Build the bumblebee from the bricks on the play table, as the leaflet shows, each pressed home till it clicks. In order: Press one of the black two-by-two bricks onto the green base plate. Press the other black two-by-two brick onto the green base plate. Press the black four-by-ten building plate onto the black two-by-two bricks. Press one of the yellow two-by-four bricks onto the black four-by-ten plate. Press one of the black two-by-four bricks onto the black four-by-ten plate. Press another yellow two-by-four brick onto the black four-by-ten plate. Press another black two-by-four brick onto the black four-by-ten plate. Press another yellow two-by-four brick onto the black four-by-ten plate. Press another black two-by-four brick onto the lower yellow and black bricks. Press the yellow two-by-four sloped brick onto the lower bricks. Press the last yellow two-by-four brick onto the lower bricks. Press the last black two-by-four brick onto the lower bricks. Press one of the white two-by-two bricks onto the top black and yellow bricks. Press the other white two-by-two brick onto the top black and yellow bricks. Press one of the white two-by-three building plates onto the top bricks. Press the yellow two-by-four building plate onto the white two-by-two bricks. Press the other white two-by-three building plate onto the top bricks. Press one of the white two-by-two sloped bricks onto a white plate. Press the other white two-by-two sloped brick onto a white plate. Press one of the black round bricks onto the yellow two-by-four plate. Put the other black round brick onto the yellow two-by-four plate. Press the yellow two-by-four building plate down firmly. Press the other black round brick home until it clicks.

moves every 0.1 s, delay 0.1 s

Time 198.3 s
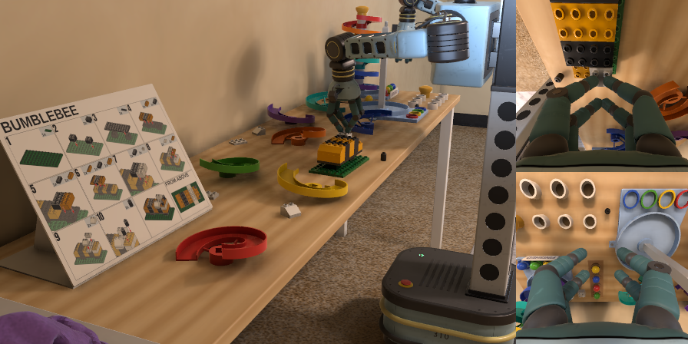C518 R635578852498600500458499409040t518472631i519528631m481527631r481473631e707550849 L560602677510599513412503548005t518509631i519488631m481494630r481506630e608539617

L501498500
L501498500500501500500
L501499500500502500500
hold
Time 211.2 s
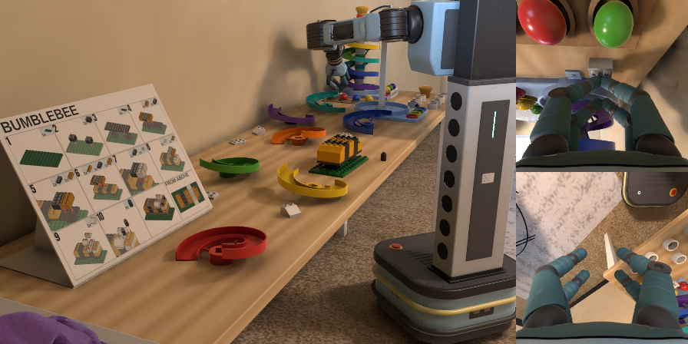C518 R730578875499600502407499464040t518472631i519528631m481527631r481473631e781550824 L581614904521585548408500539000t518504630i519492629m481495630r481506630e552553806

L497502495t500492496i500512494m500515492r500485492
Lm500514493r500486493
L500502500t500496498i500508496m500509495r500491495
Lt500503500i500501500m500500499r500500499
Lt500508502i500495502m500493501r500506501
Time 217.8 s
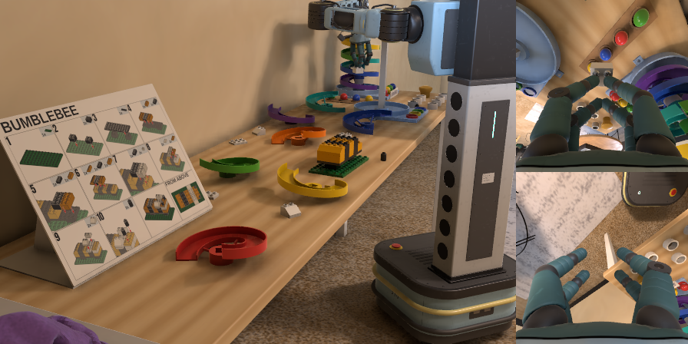C518 R730578876499600502407499464040t518472631i519528631m481527631r481473631e781550824 L600585875514599505470500595005t518510631i519489632m481495630r481506630e553536808

Lt500492497i500512495m500507497r500492497
L501501501
Lm500508496r500492496
B500500501
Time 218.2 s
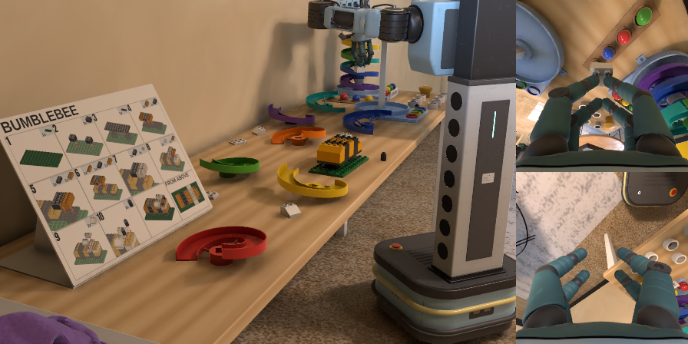C518 R730578876499600502407499464040t518472631i519528631m481527631r481473631e781550824 L600584874514599504470500595005t518510631i519489632m481494631r481506631e553536808

B495503505
B485507512
B473511520
B462514528
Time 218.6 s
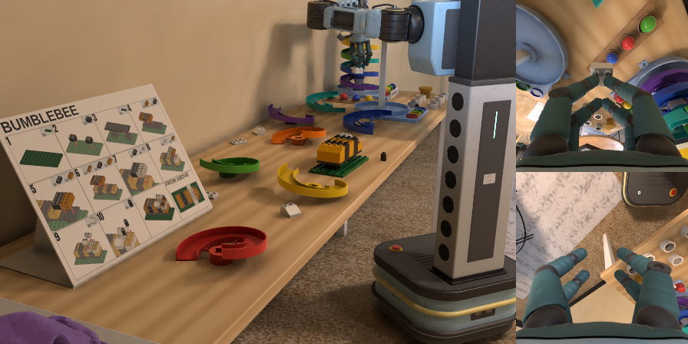C518 R728578875499600501407499462040t518472631i519528631m481527631r481473631e780550823 L598585871514599504469501595005t518510631i519489632m481494631r481506630e552536803

B452517534
B446520540
B443522546
B441524550
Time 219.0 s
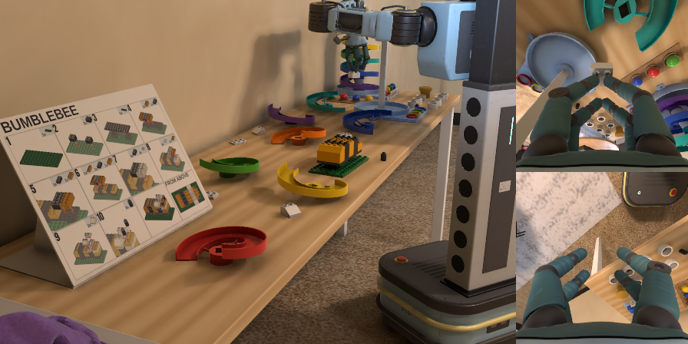C518 R719579858498600501412499452040t518472631i519528631m481527631r481473631e775550813 L590585839513599505458501591005t518510631i519489632m481494631r481506630e550536772

B440525550
B441524548
B444522544
B449519540
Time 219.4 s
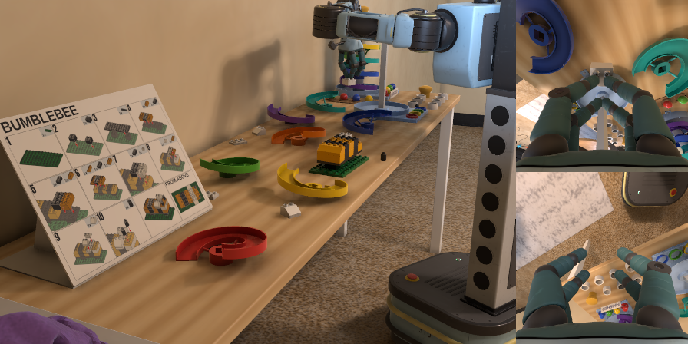C518 R706578837499600501419499442040t518472631i519528631m481527631r481473631e768550800 L580585803513599507447501585005t518510631i519489632m481494631r481506630e551536726

B457517534
B466514527
B476510518
B487505510
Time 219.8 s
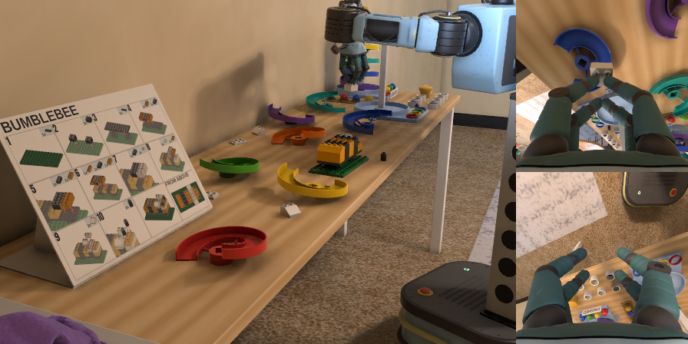C518 R699578819498600501426499433040t518472631i519528631m481527631r481473631e765550790 L578585771512599509438500578005t518510631i519489632m481494631r481506630e557536694

B496504506
B501511510
B502524520
B502538531
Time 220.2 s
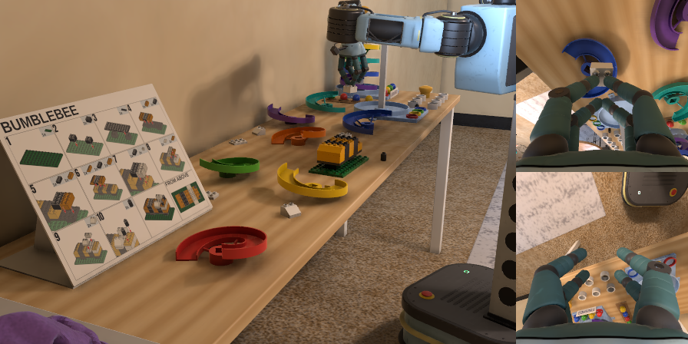C518 R696579818498600500427499431040t518472631i519528631m481527631r481473631e762550788 L577585767511599508436501577005t518510631i519489632m481494631r481506630e557536686

B501549540
B501557547
B501562552
B501564554
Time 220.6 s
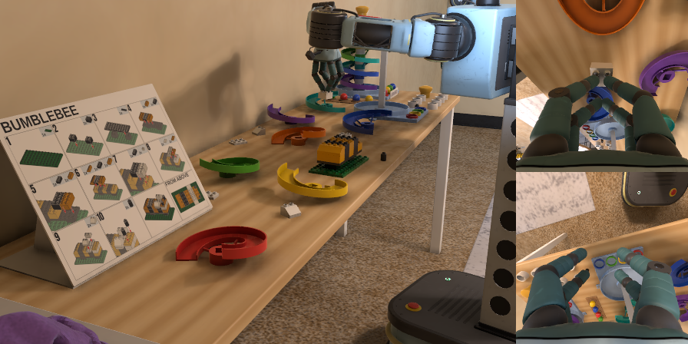C518 R662578803498600501437499422040t518472631i519528631m481527631r481473631e736550784 L550585736510599510426501568005t518510631i519489632m481494631r481506630e544536659

B501563554
B501560552
B501555547
B501546539
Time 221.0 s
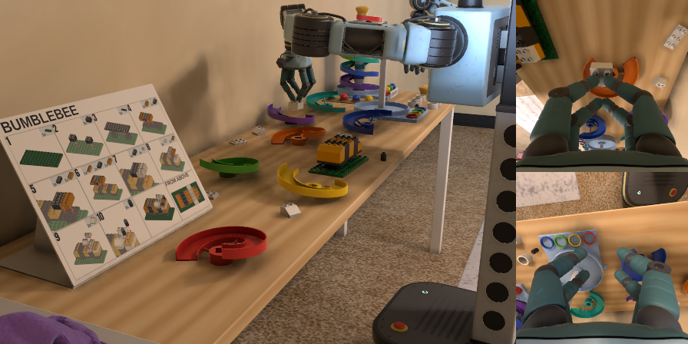C518 R626578780498600500450499413040t518472631i519528631m481527631r481473631e702550773 L526585697509599512417501555005t518510631i519489632m481494631r481506630e532536620

B501535530
B501523519
B501510508
hold
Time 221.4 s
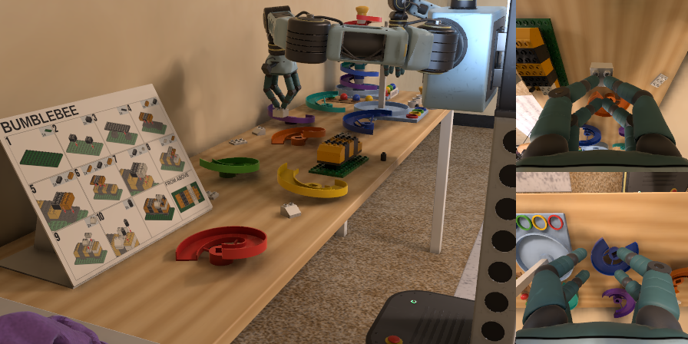C518 R609578766498600500457500410040t518472631i519528631m481527631r481473631e683550764 L516585676508599513413501549005t518510631i519489632m481494631r481506630e527536595

hold
hold
hold
hold
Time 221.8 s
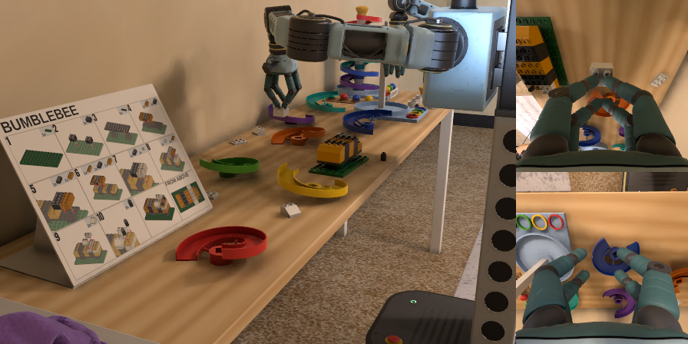C518 R610578768498600500457499410040t518472631i519528631m481527631r481473631e682550764 L516585677507599512413501549005t518510631i519489632m481494631r481506630e527536595

hold
hold
L510499499
L521499497
